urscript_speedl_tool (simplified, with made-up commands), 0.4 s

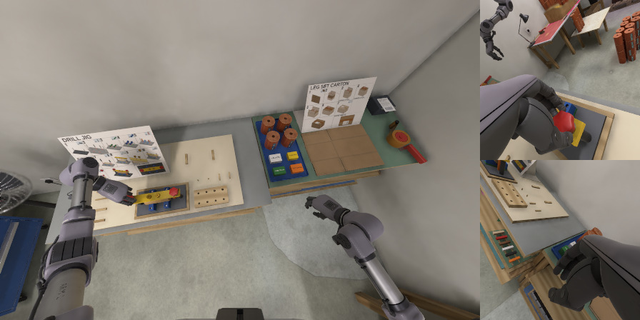R 320 740 90, 0 100 0, -57 0 82, 22, tips 15 29 124, 22 66 126, 5 65 125, -11 40 66, -27 38 60. L -531 773 143, 0 100 1, -90 0 43, 31, tips 14 -23 124, 23 -70 125, 5 -68 125, -12 -43 56, -28 -40 51. Base. Head 0 66. Camera 928, 0 91 41, 100 0 0

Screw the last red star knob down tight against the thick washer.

right: speedl(in_tool([0.000, 0.000, 0.000, 0.00, 0.00, 0.00]), a=5)
right: rq_move(198)
right: set_thumb([0.000, 0.000, 0.000])
right: set_index([0.000, 0.000, 0.000])
right: set_middle([0.000, 0.000, 0.000])
right: set_ring([0.000, 0.000, 0.000])
right: set_little([0.000, 0.000, 0.000])
left: speedl(in_tool([-0.001, 0.002, -0.001, 0.01, -0.01, 0.04]), a=5)
left: rq_move(165)
left: set_thumb([-0.003, 0.038, 0.008])
left: set_index([0.003, -0.029, 0.006])
left: set_middle([0.000, -0.021, 0.007])
left: set_ring([0.000, 0.000, 0.000])
left: set_little([0.000, 0.000, 0.000])
set_base([0.000, 0.000, 0.000])
set_head([0.00, 0.00])
